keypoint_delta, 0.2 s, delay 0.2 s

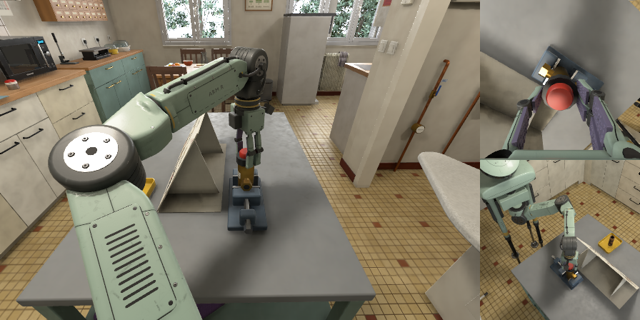R 18 332 524, 0 100 0, 55 0 -84, 57. Base. Camera 487, 0 55 83, 100 0 0

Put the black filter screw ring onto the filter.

R500503500506501492495500509 B500500500
